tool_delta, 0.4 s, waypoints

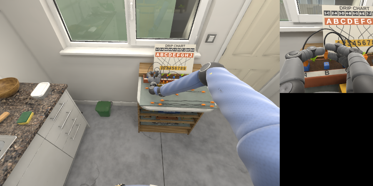R 147 739 980, 14 2 99, 99 7 -14, 2, tips 0 -15 159, 15 5 159, -15 14 160. Base. Camera 1711, 0 73 68, 100 0 0

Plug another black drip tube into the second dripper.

R500500500500500500498t500509495i500493496m500492496 B500500500
